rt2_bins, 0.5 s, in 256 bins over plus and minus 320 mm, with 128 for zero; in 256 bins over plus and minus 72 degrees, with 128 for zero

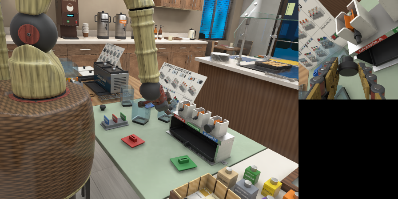R 567 -113 926, 77 31 -56, -21 -70 -68, 36. Base. Camera -195 -728 1337, 67 65 -36, 72 -69 8

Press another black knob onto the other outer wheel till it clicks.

0 130 118 125 122 119 129 204 128 128 128
